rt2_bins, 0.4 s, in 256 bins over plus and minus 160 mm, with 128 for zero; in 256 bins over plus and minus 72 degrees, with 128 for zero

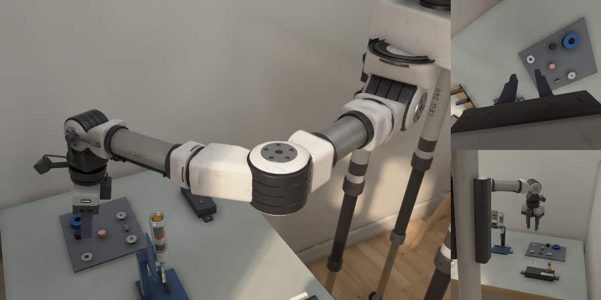R 837 -192 114, 17 -3 -99, -28 -96 -1, 36. Base. Camera 892 515 724, -39 -74 -55, -88 47 0

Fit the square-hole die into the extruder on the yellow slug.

0 137 116 84 130 141 125 172 128 128 128
